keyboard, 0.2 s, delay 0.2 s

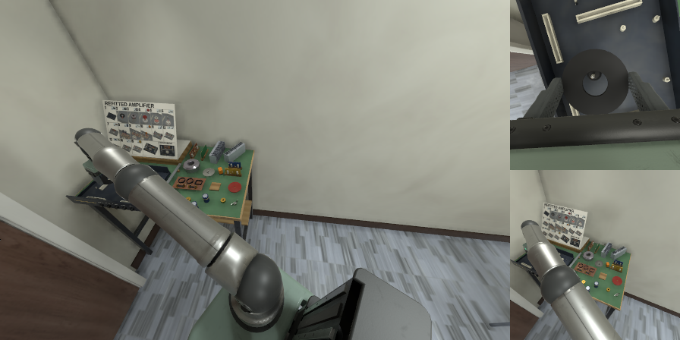R -659 557 534, -32 94 10, 30 0 95, 84. Camera 688, 0 70 71, 100 0 0

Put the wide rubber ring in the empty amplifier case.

> f1 x10
